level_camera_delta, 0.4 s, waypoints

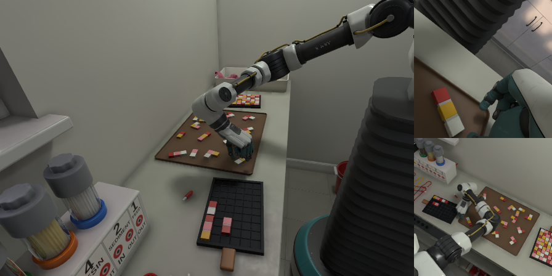R 85 475 615, 2 100 0, 95 -2 -30, 20, tips 15 22 124, 15 71 125, 6 43 74, -10 40 66, -22 39 59. Base. Camera 526, -4 53 85, 100 7 0

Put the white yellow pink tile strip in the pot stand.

R501499502500500500499t500500500i500500500m500500499r500500500l500500500 B412484466
